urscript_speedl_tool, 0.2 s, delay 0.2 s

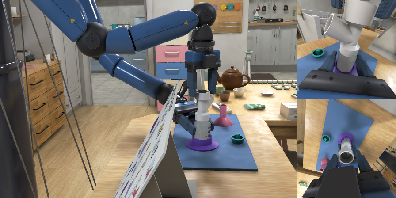R 155 252 1007, 0 100 0, -90 0 -43, 58. L 155 370 1010, 44 27 -86, -89 0 -46, 60. Base. Camera 1255, -1 26 97, 100 3 0

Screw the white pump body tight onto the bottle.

speedl(in_tool([0.002, -0.001, -0.001, 0.00, 0.00, -2.03]), a=5) # right
rq_move(96) # right
speedl(in_tool([0.000, 0.000, 0.000, 0.00, 0.00, 0.00]), a=5) # left
rq_move(92) # left
set_base([0.000, 0.000, 0.00])
